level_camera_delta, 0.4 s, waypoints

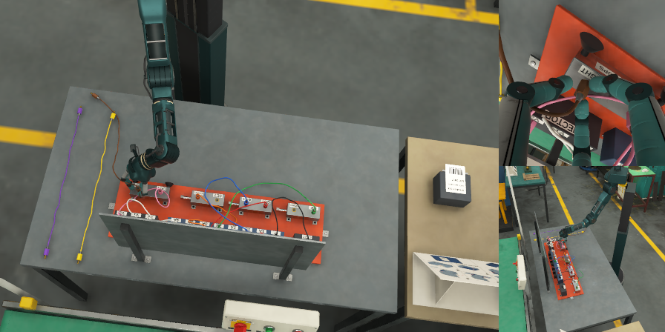R -283 1863 681, -20 95 -26, 98 16 -14, 25, tips 0 -22 152, 17 10 151, -19 11 152. Base. Camera 1927, 6 92 38, 100 -6 0

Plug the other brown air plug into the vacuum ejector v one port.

R503480506500500500510t500498500i509505503m498501500 B500500500
